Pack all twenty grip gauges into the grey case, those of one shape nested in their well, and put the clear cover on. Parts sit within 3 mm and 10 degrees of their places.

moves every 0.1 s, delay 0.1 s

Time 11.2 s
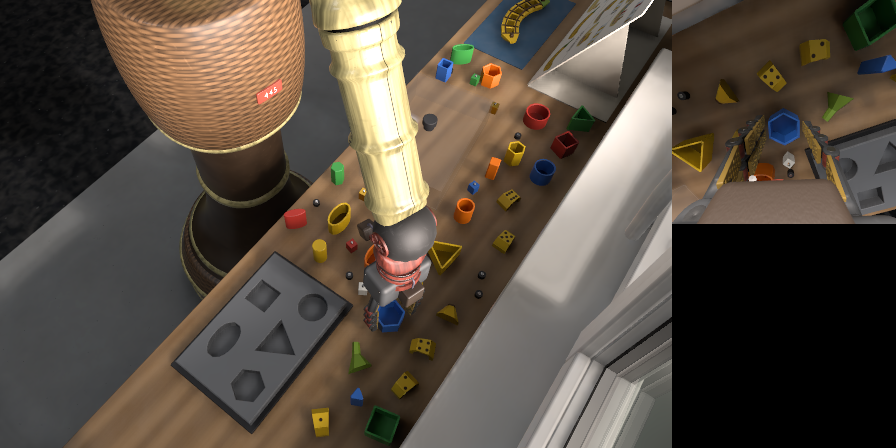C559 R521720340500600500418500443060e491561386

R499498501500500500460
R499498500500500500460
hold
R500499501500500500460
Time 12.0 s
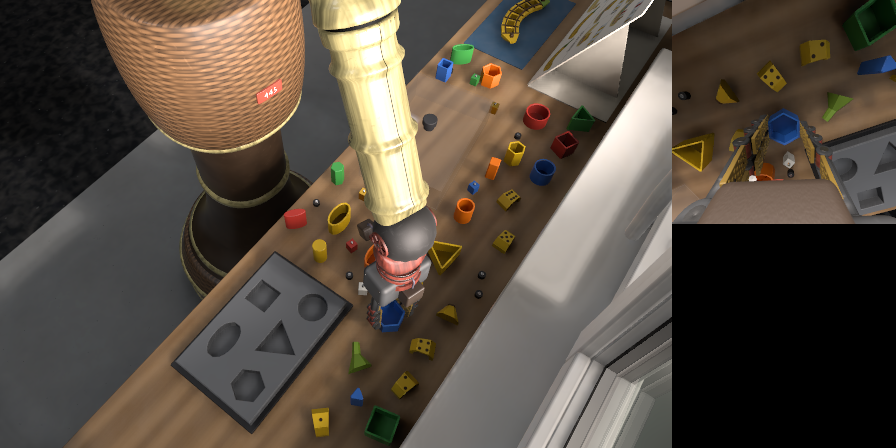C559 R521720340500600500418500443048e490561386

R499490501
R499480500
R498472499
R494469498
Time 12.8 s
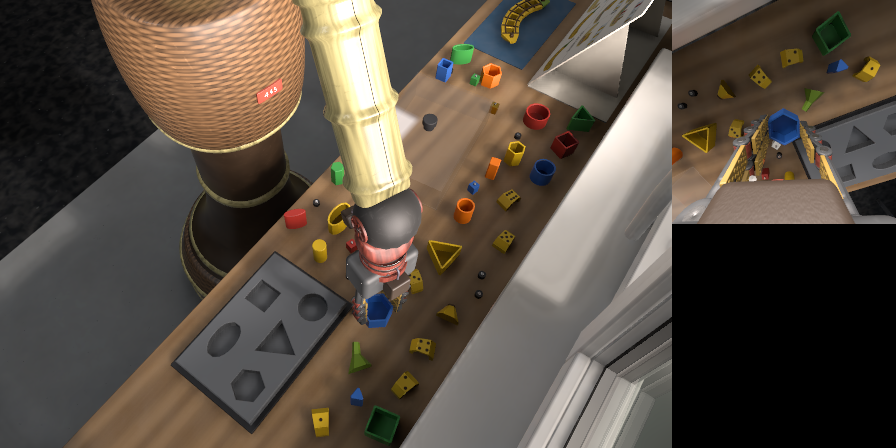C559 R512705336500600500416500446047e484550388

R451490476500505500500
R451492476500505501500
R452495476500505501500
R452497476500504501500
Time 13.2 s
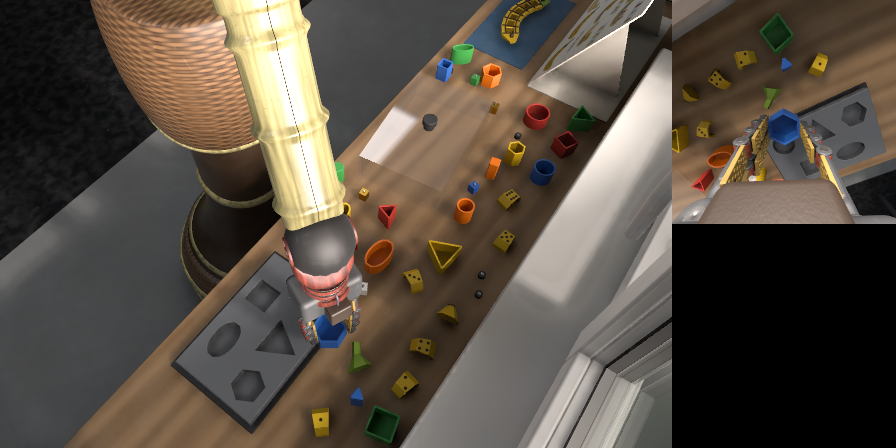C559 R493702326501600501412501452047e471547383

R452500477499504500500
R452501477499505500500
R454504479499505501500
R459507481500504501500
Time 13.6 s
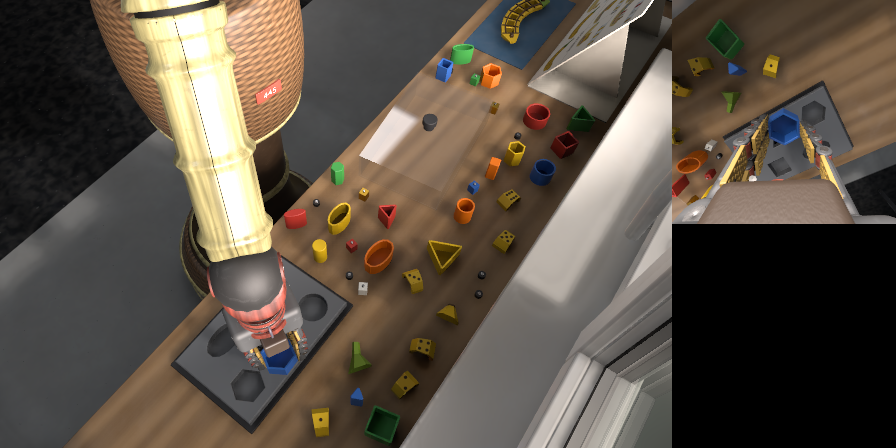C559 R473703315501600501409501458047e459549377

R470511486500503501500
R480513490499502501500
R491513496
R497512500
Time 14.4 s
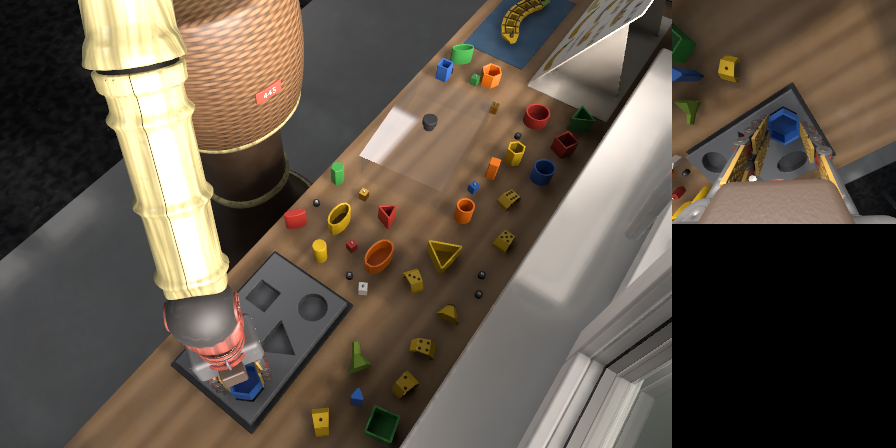C559 R461712309500600500408500461047e451559372

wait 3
R501498501
R501498502
hold
hold
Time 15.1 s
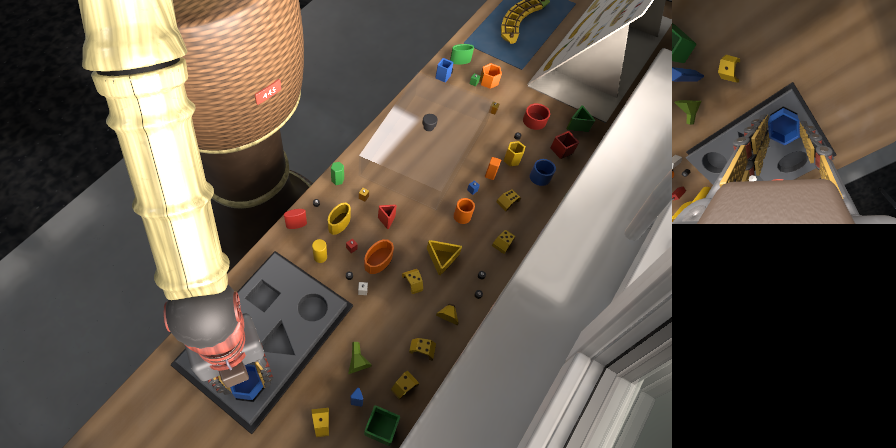C559 R461712309500600500408500461047e451559372

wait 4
R500498501
R500500500
R500502500
R500505501
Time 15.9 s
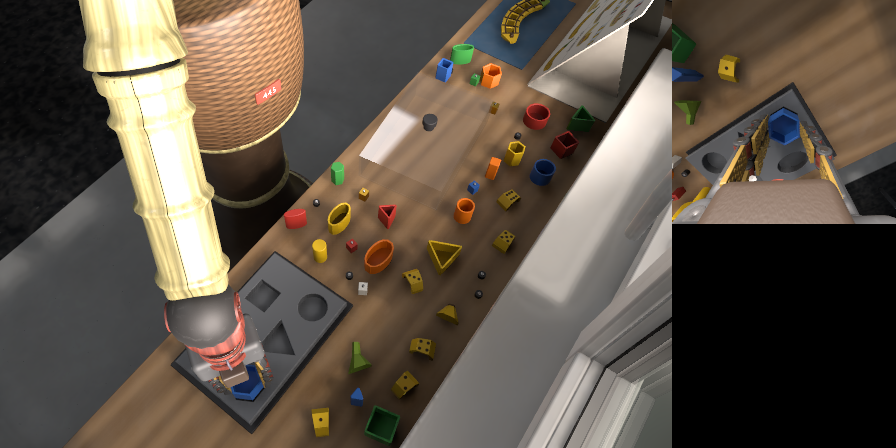C559 R461713309500600500408500461047e451559372

R500507501
R500508502
R500506502
R500504502
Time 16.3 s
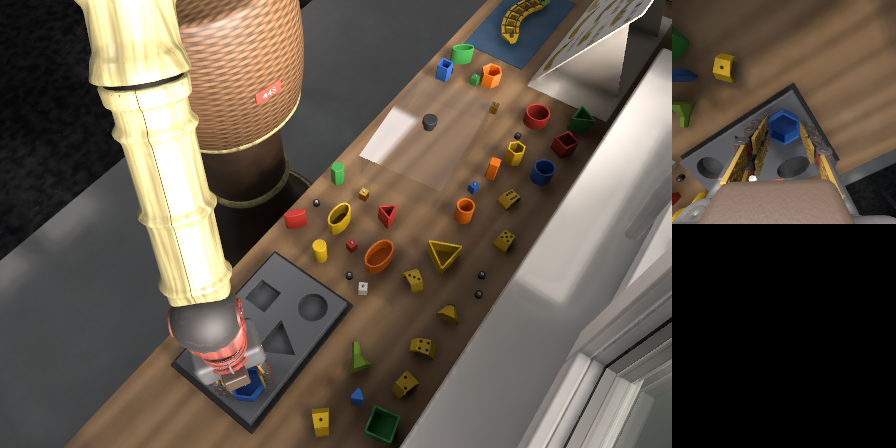C559 R461716309500600500408500461047e451562371

hold
R500499501
R500498501
hold
R500498501500500500511
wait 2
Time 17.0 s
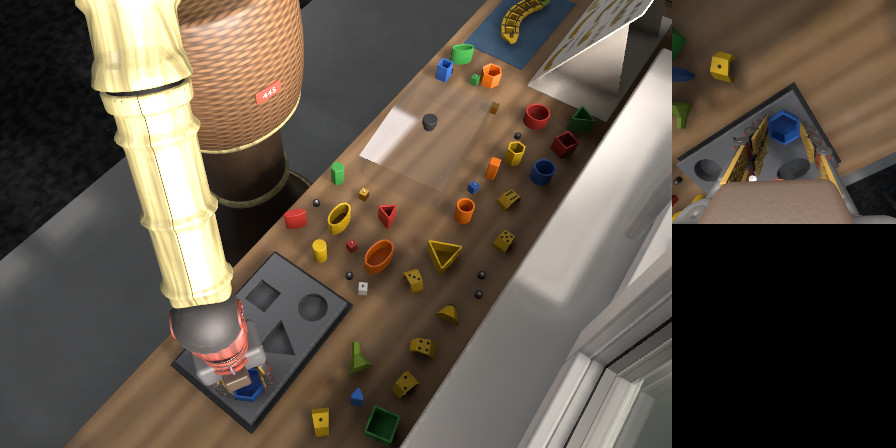C559 R461718309500600500408500461047e451563370

hold
hold
hold
R500497502
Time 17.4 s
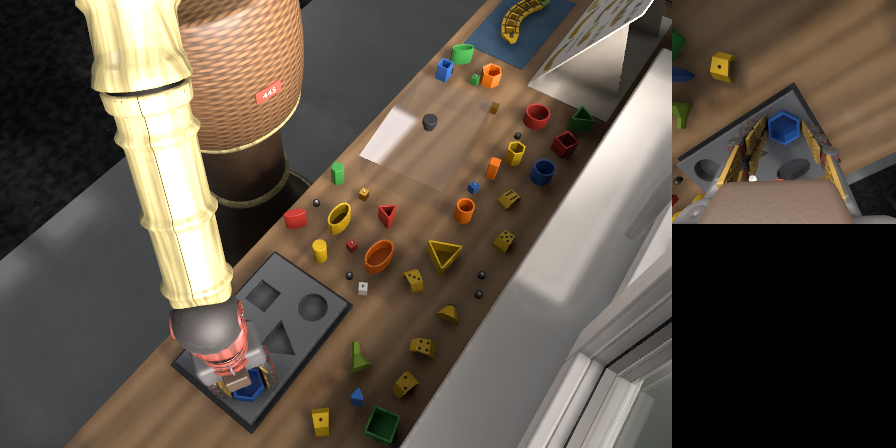C559 R461718309500600500408500461059e451563370

R501489503
R504481506
R514478514500499500500
R524481525500499500504
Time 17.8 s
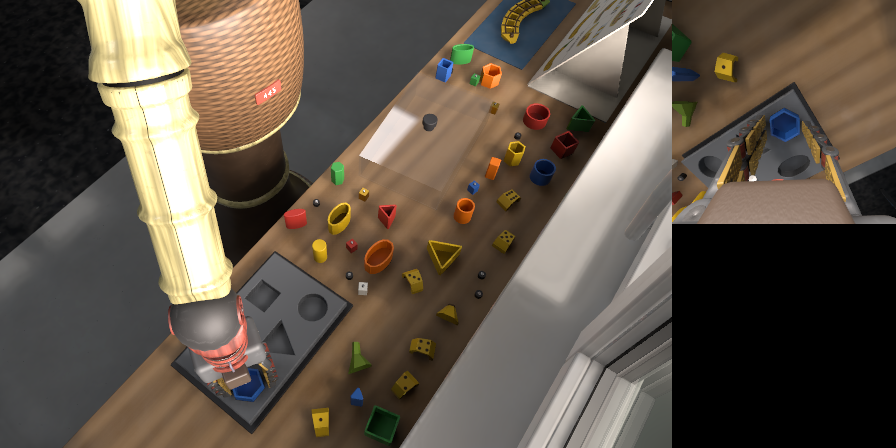C559 R462714310500600500408500461059e451560371

R534484535500499500500
R539486540500498500500
R541488542
R541489543501498500500
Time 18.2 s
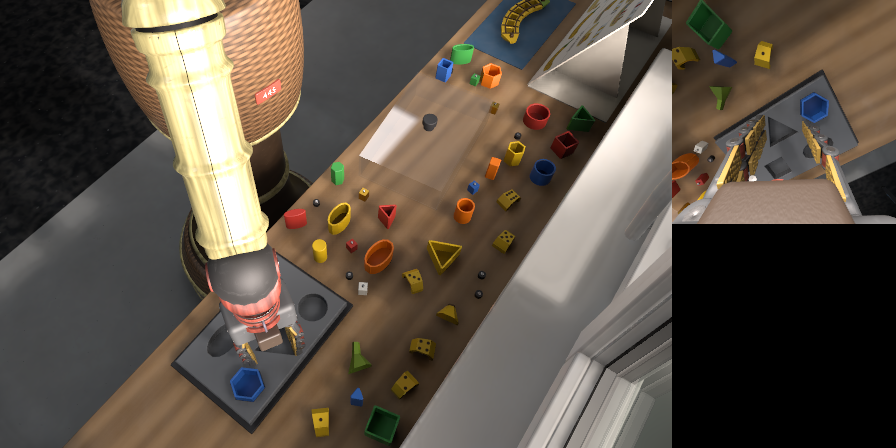C559 R474708322500600499409500459062e460550378

R541490543
R541492542501498499500
R541493542
R541493543500498500500
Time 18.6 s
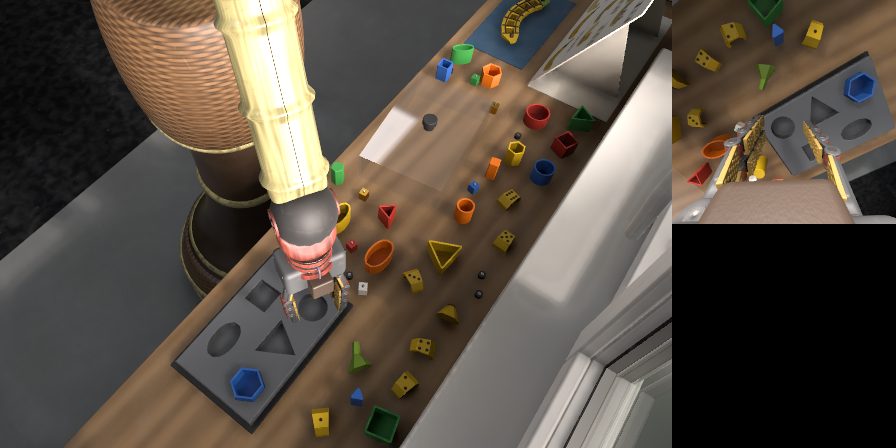C559 R491704339500600500410500457063e471543387

R542493543
R542494543501498499500
R542495542
R541496543501498499500
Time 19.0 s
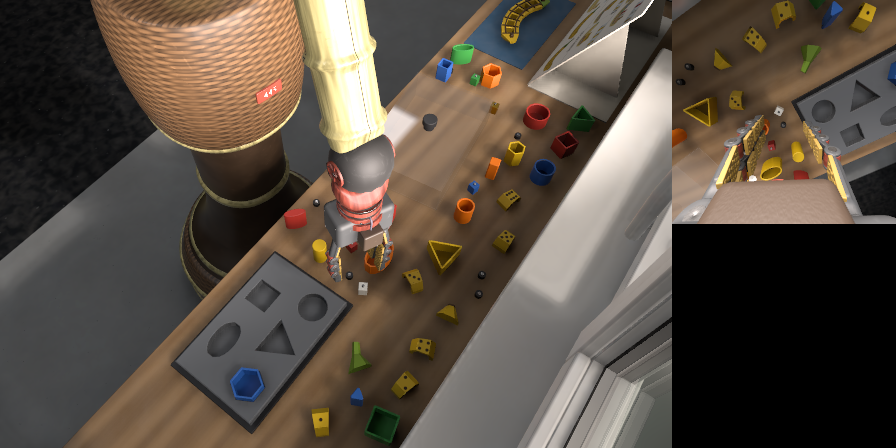C559 R509702357499600499411499455063e483539397

R541495542
R541496542501498500500
R541496542
R542497542501498499500
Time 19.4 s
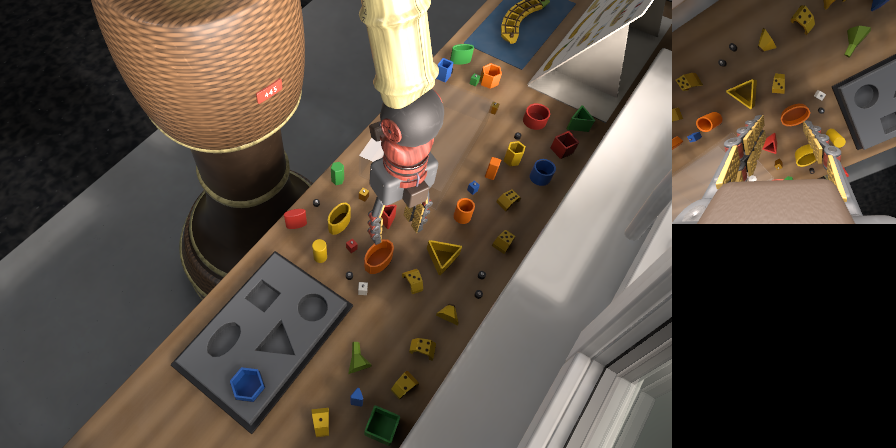C559 R526701374499600500412499453063e495537408

R541497542
R541498541500498499500
R541498541
R541498541501498499500
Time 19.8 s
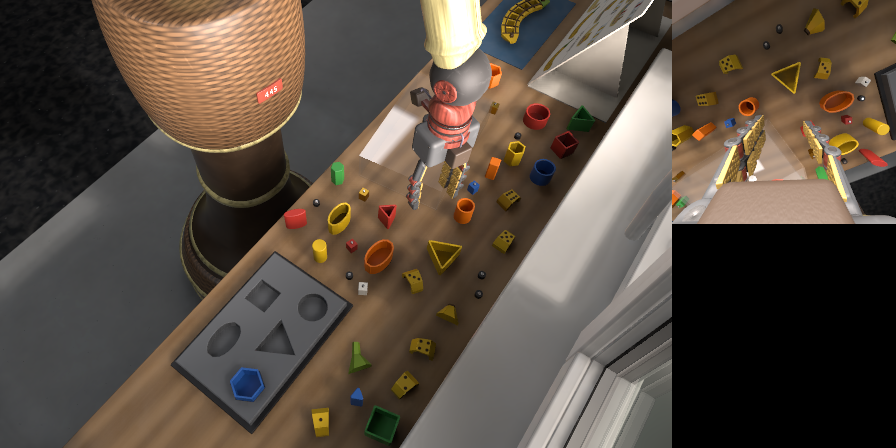C559 R543701392499600499413499451063e506537420

R541498541
R541499541501498499500
R541500542
R542500541501498499500
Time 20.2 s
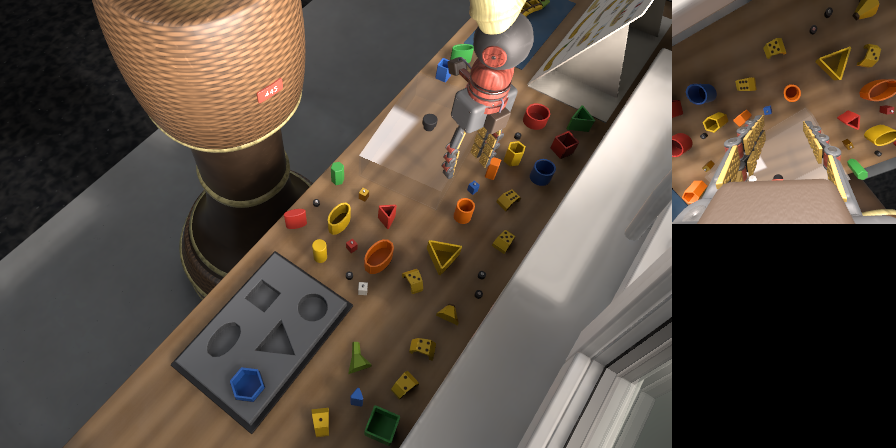C559 R560701409499600499414499449063e515539432

R541501541
R541501541501498499500
R540502542
R541502541500498499500
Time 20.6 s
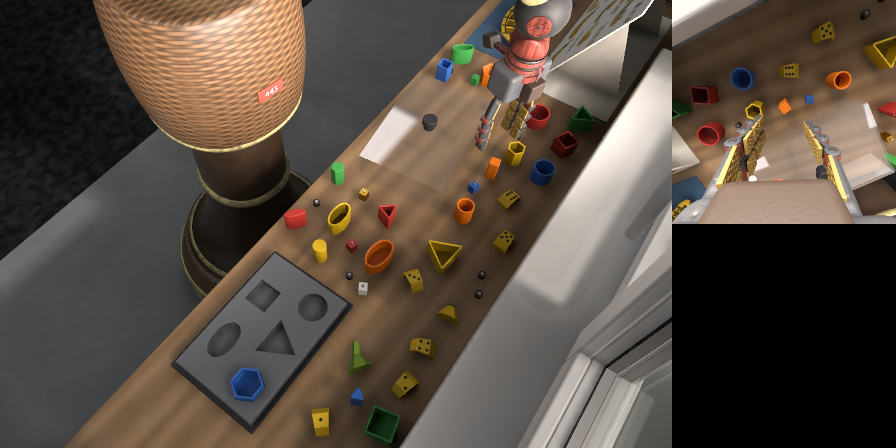C559 R578702426499600500415499447063e524544444

R541503541
R540505541501498499500
R539507539
R535509536501499499500
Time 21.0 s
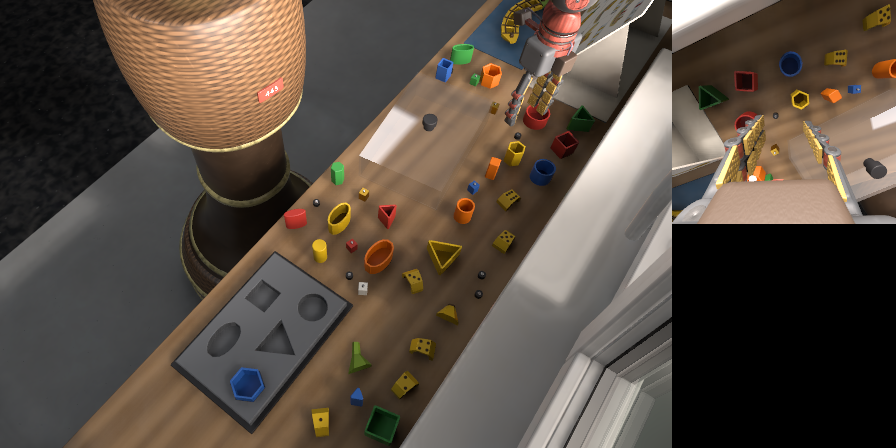C559 R595704444499600500417499445063e532551455

R527511528500499499500
R517512519
R508512509
R501512502
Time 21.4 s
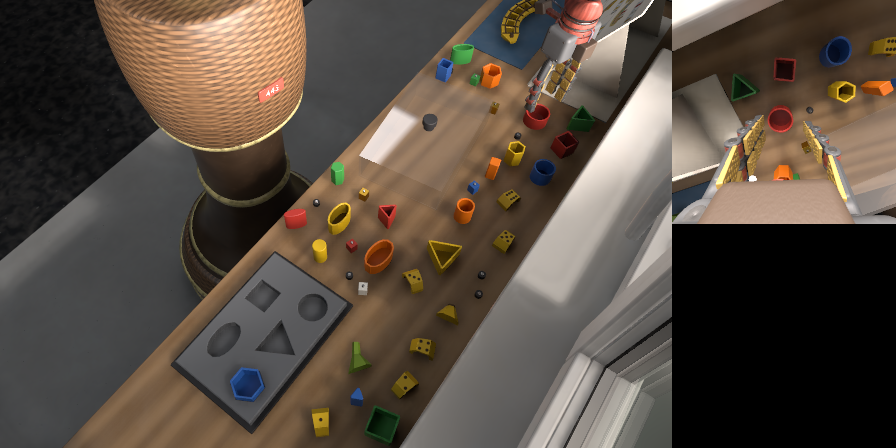C559 R607709456499600499418499443063e538560462

R499509499
R498505499
R499501500
hold
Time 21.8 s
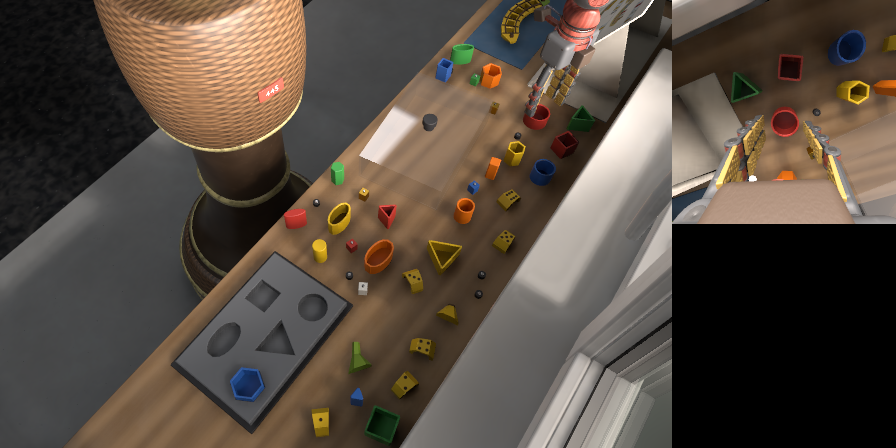C559 R608713457500600500418500443063e539564463

hold
hold
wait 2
R498498499
R497497499
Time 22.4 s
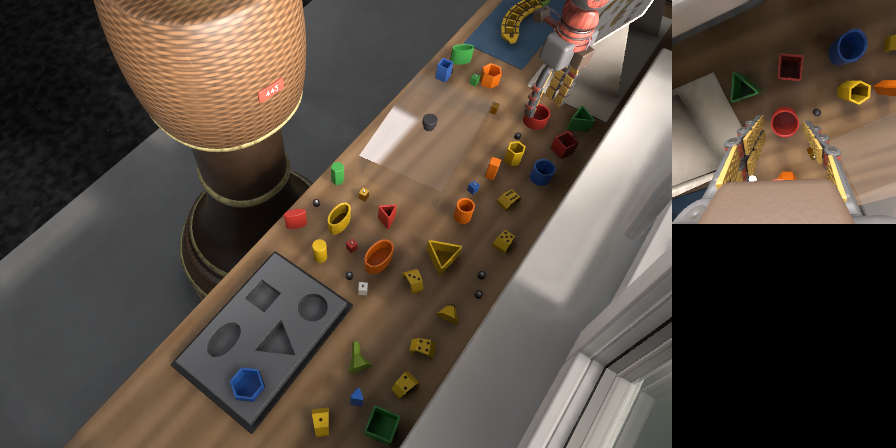C559 R608714457500600500418500443063e539564463

R497497499
hold
hold
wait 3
R498503500500499500500
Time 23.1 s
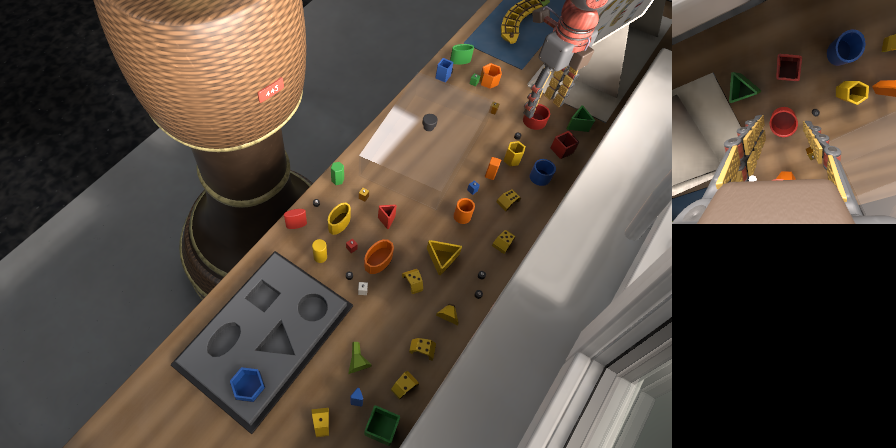C559 R607714456500600500418500443063e539564462

R498508501
R498512501
R499512501
R499508500
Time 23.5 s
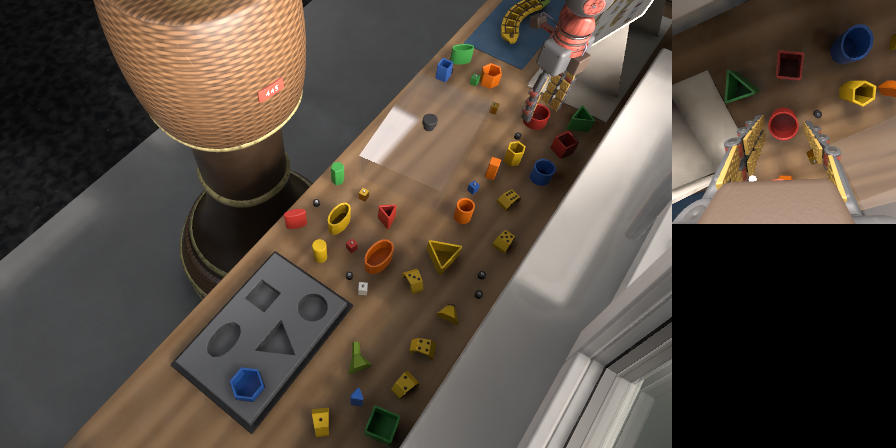C559 R607718457500600500418500443063e540567462

R499504500
hold
hold
R498497500500500500460
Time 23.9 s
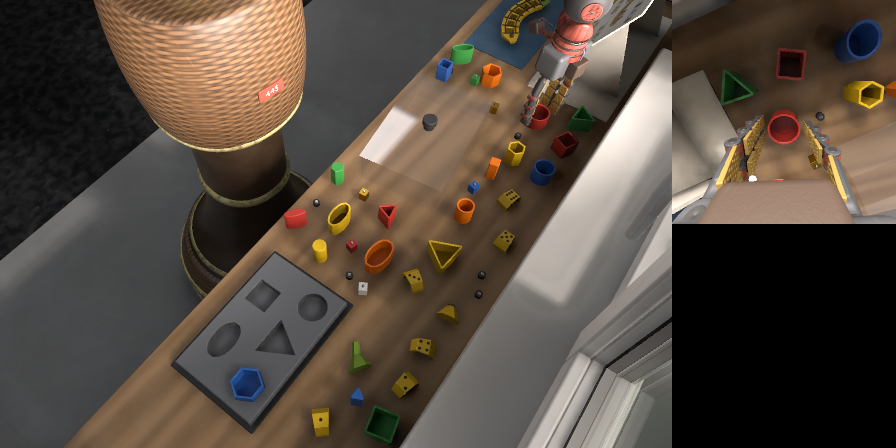C559 R607720457500600500418500443063e540569462

R498498500500500500460
R499498500500500500460
hold
hold
R498498500500500499460
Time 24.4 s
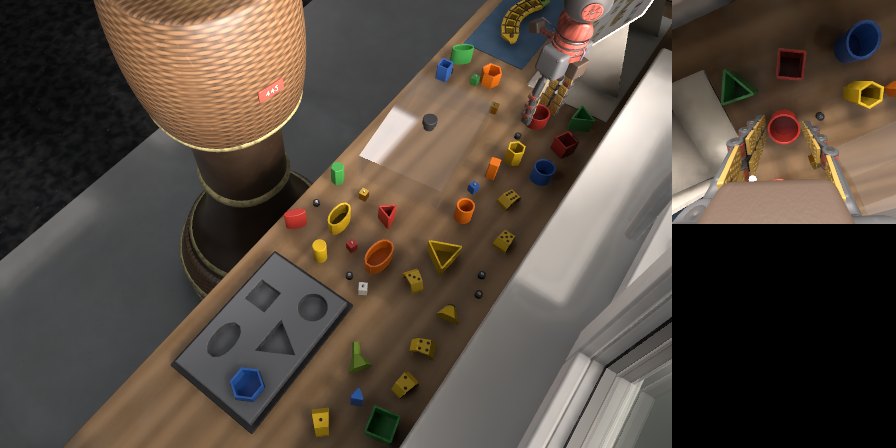C559 R607720457499600500418499443055e540569462

R498498500500500499460
R498498500500500500490
R499498500500500500490
R499498500500500500490
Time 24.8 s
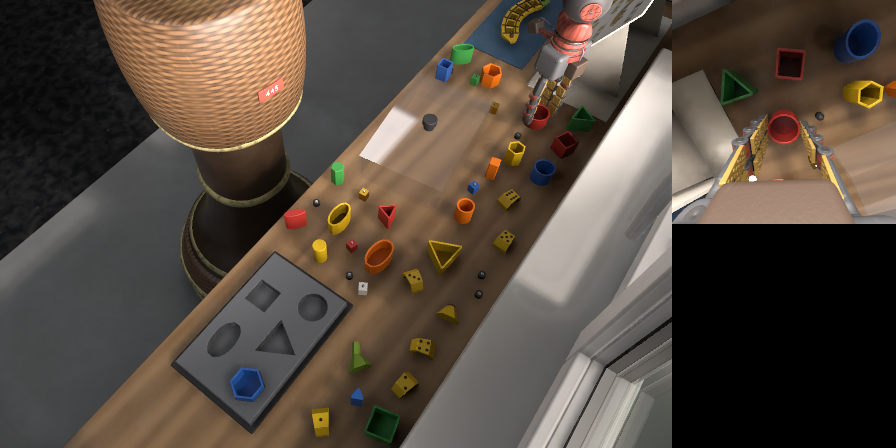C559 R607720456500600500418500443050e540569462

R499496500
R499488500
R498478500
R496470498
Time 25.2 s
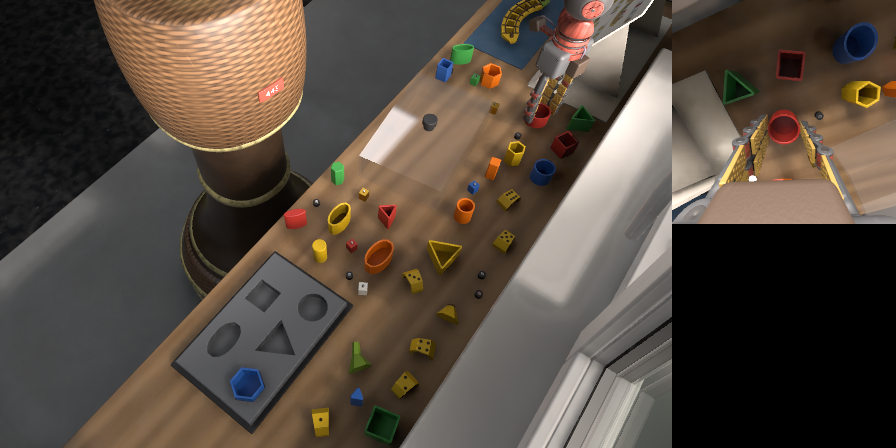C559 R608718456500600500418500443049e540568462

R492466494
R483469485
R473474475
R463479468
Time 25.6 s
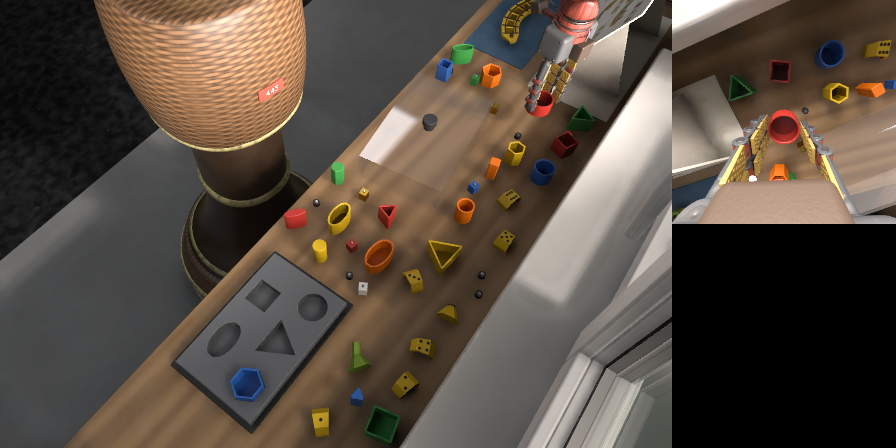C559 R603706452500600500418500443049e536557461

R460482464
R458485463
R457488462
R457489462
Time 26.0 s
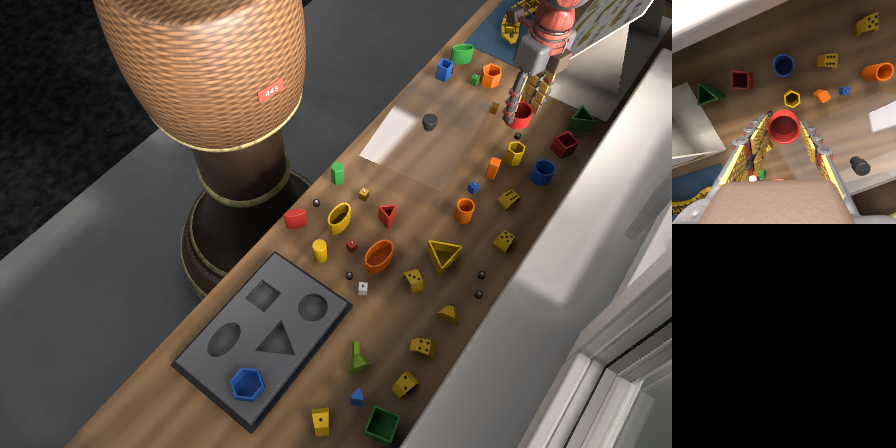C559 R587699437501600500418501443049e528545452

R457490462
R457491461
R457493461
R457494461
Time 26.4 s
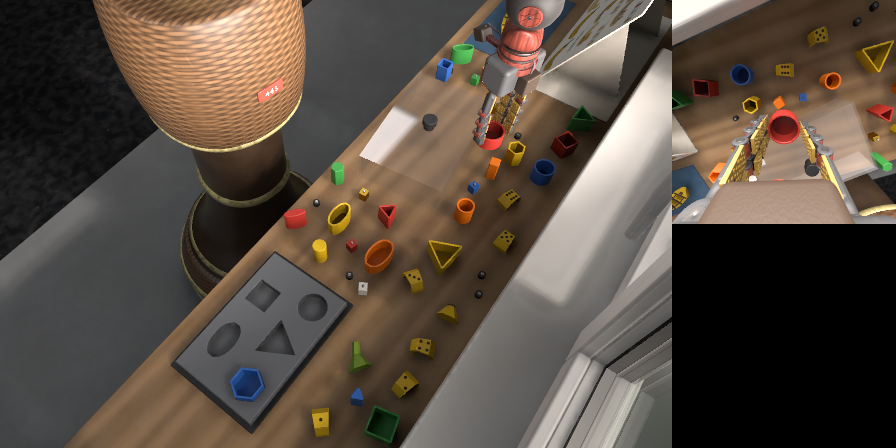C559 R570696421501600500418501443049e519538442

R456495462
R457495461
R457496461
R457497461
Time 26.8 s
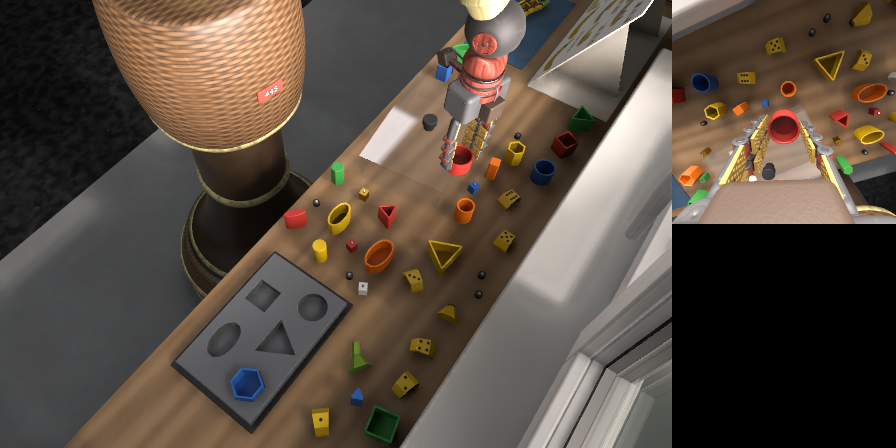C559 R552695405500600500418501443049e510533431

R456498461
R457499461
R457500461
R457500461
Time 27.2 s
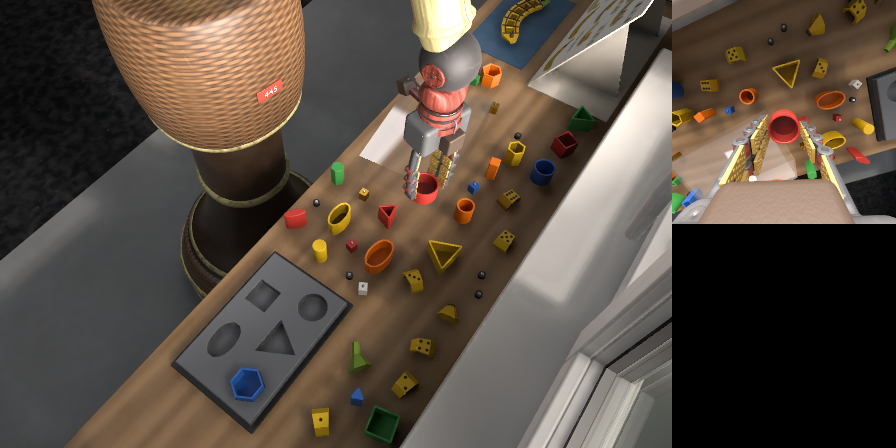C559 R535695389500600501418501443049e500531420

R457501461
R457502461
R457503461
R457504461
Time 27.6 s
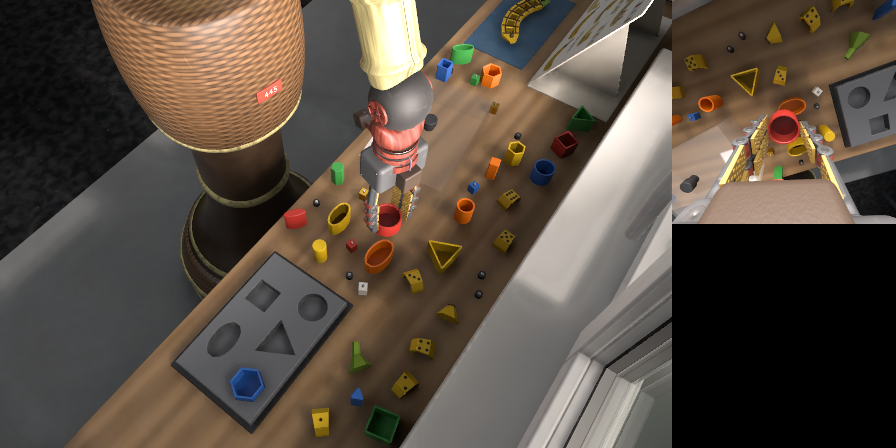C559 R518696373500600500418501443049e489532409

R457506461
R457508461
R458510462
R461513464
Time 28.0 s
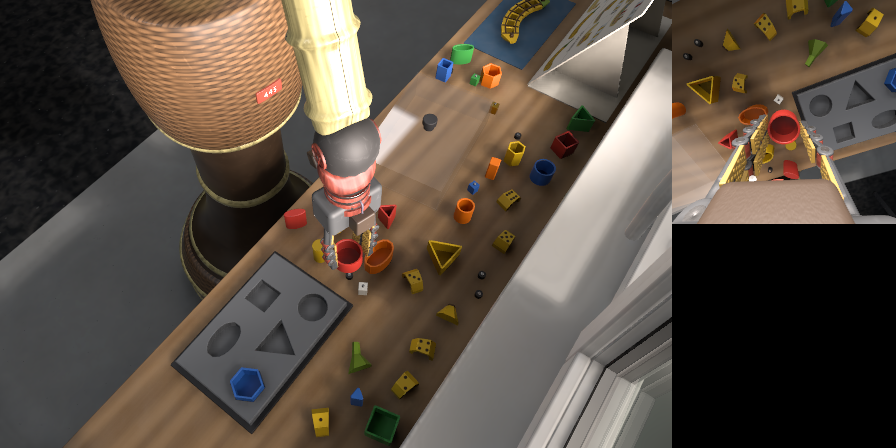C559 R500699357500600501418501443049e478535399

R465516468
R474518476
R483518485
R493516493
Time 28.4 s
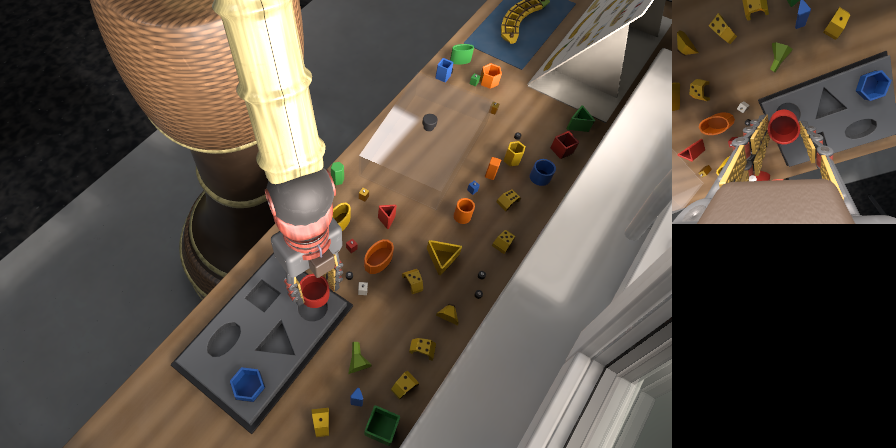C559 R487706345500600501418501443049e470542389

R498514499
R501509501
R500505502
hold
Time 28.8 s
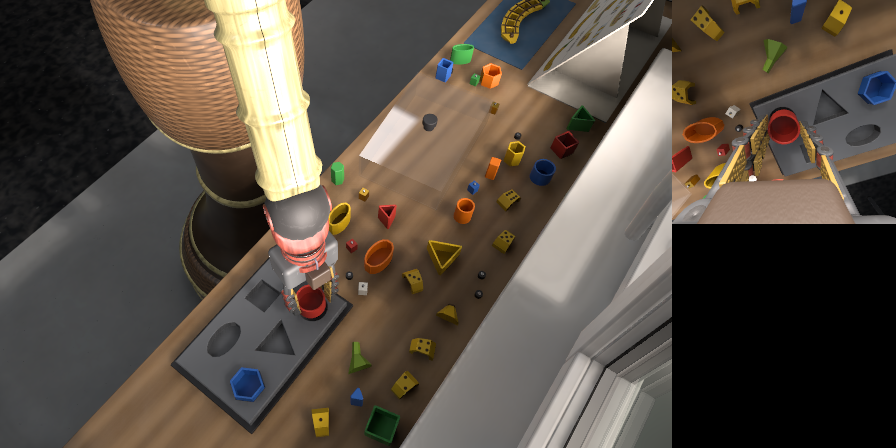C559 R486712343500600500418500443049e469548386

R500499501
hold
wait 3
R501498502
hold
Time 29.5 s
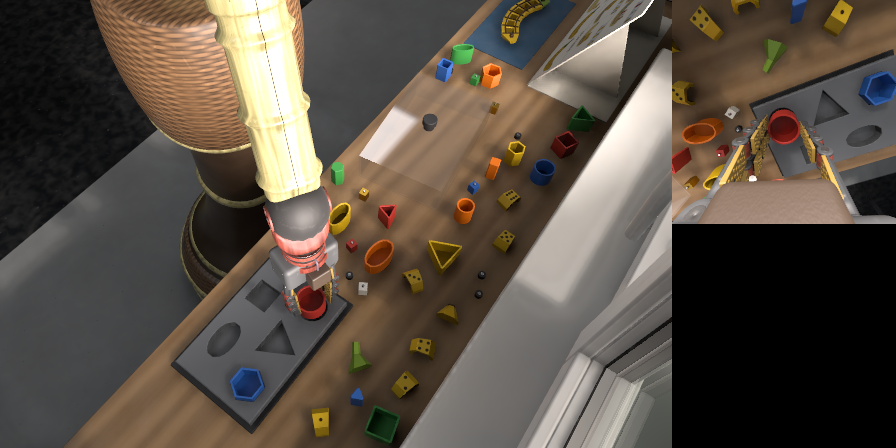C559 R487712343500600500418500443049e470548386

R501499502
hold
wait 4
R500499501
R500501501
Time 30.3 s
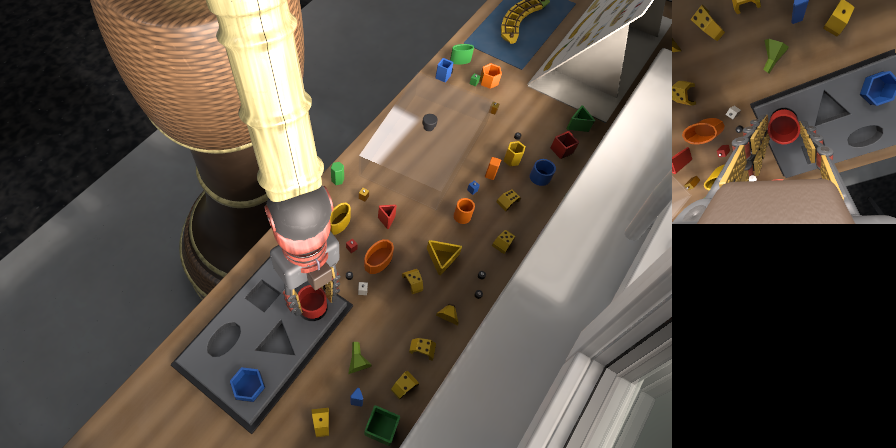C559 R487712344500600500418500443049e470548386

R500504501
R499506501
R499508501
R500508501
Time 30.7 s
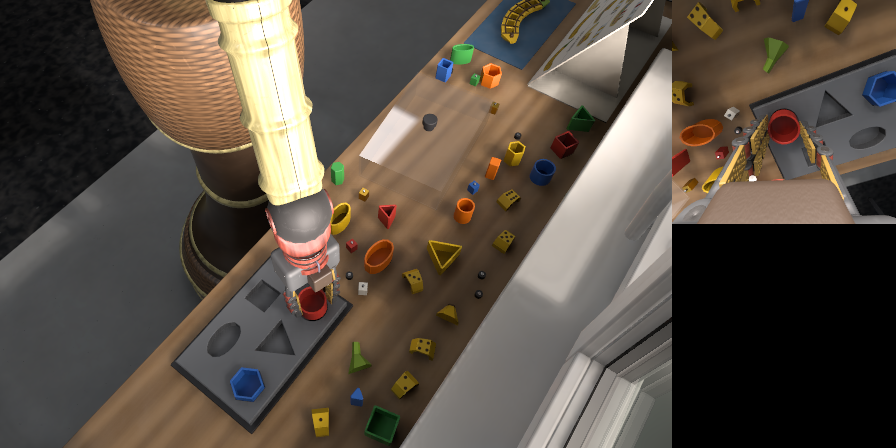C559 R487714344500600500418500443049e470550385

R500507501
R500504502
R500501502
R500499501
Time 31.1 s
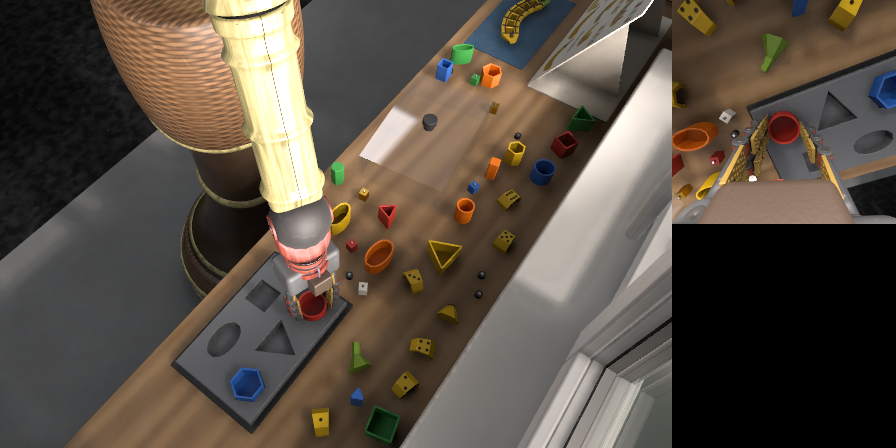C559 R487718344500600500418500443049e471553384

hold
hold
R500498501500500500511
hold
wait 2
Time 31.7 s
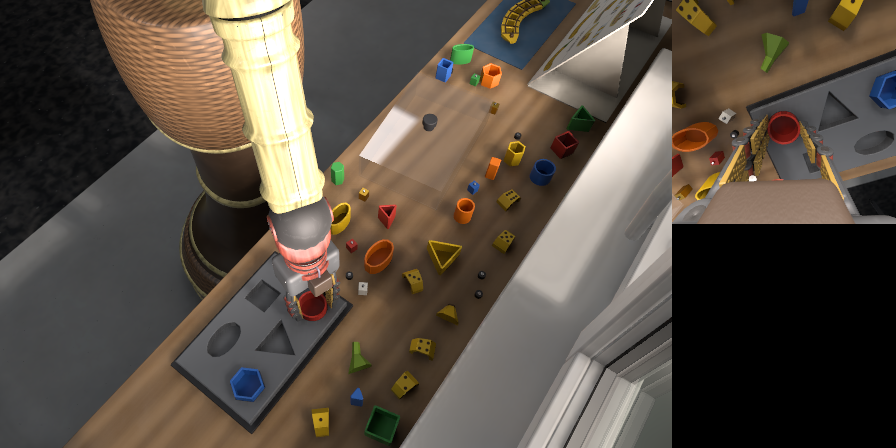C559 R487718344500600500418500443050e471553384

hold
hold
R500493501
R501485500
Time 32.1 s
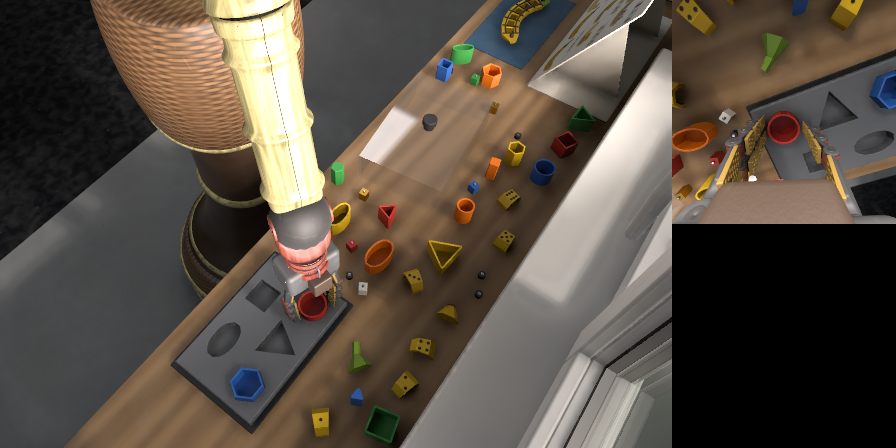C559 R487718344500600500418500443060e471553384

R505478492500497500500
R512476481500493500500
R519478468500489500496
R524482458500487500500
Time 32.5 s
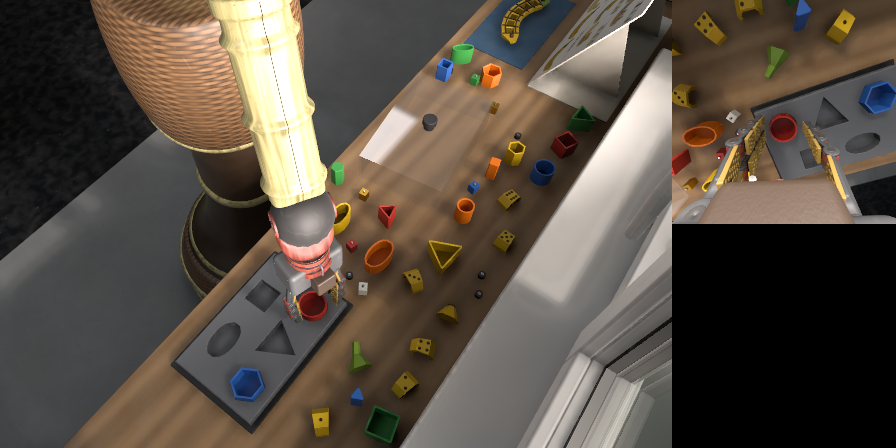C559 R489711340500600500421500439060e470549385

R527486453500485500500
R528489452500485500500
R528492452500485499500
R528495452499484499500
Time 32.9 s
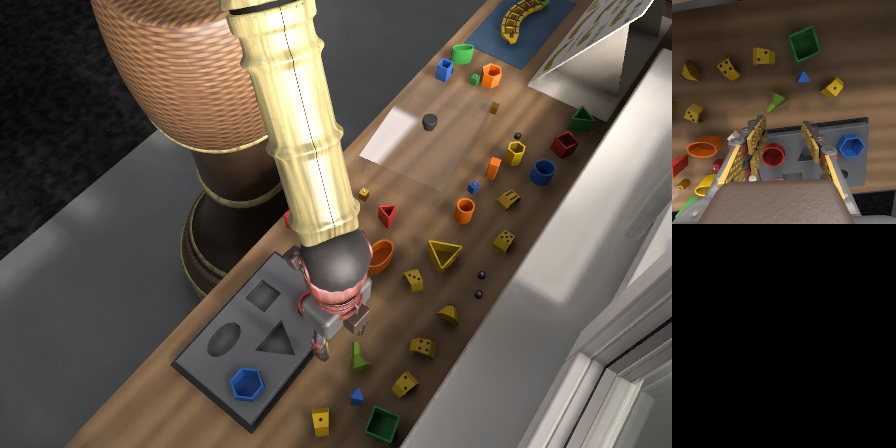C559 R500705321499600501435500424056e474554381

R527499453499484499500
R526503456499485500500
R522508464499488500500
R515512475498492499500
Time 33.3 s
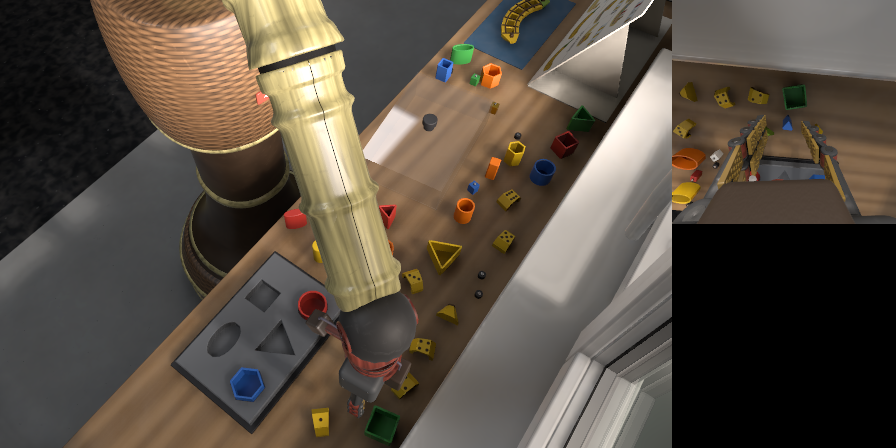C559 R511705301499600502453501412056e478569375

R508514486498496499500
R503512495
R500510500
R500507502
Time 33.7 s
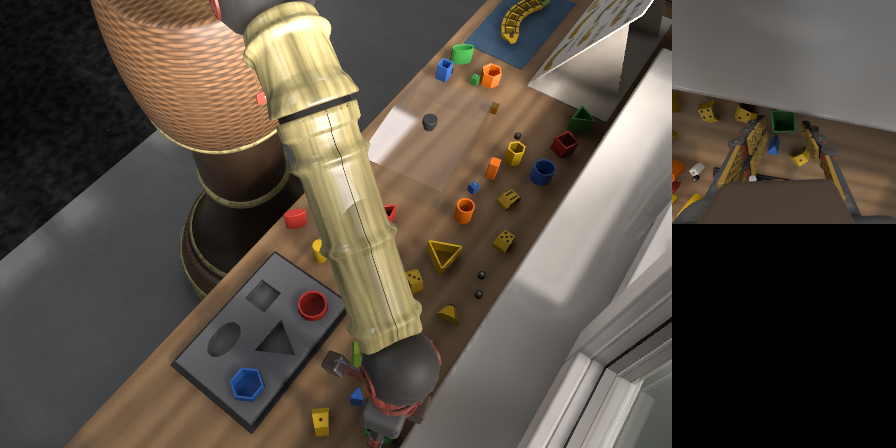C559 R516711294500600501460501408056e480581372

R500503502
hold
hold
R499498502500499500500
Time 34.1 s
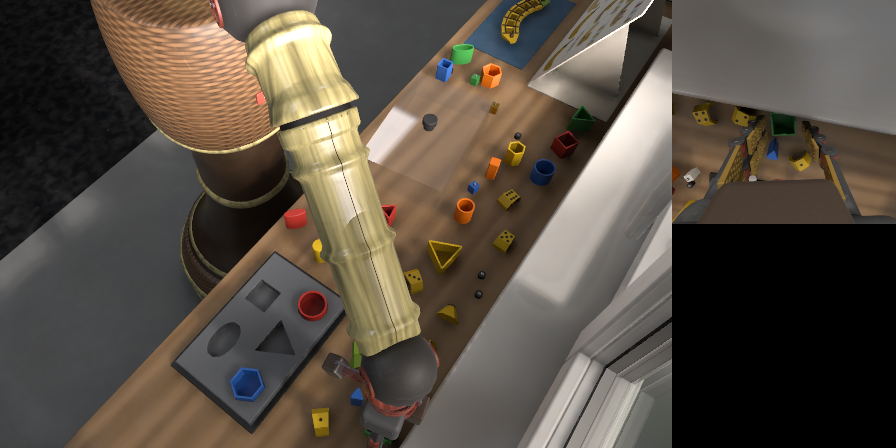C559 R516714294500600500460500408056e480583372

hold
hold
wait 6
Re502504497
hold
